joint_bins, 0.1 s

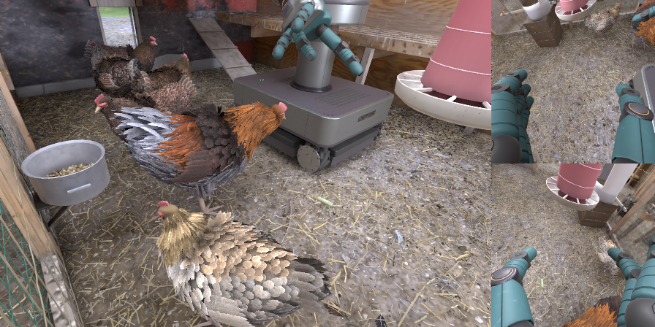R joints 94 82 11 126 -54 -73 20, 384 -450 524, 84 -25 -48, -12 -95 27, 173, tips 0 -104 232, 37 164 207, 0 98 235, -37 164 207. L joints 18 69 -7 107 -88 -39 69, 618 36 582, 26 -75 -61, -96 -14 -23, 202, tips 0 120 232, 37 -117 234, 0 -117 234, -37 -117 234. Torso joints 13. Camera 806 -1110 675, -63 55 -55, 64 77 4

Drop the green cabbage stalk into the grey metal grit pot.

121 131 125 120 130 135 124 200 128 130 128 128 128 128 128 125 128 128 128 128 128 128 128 128 128 128 128 255 128 128 128 128 128 128 128 128 128 128 128 128 128
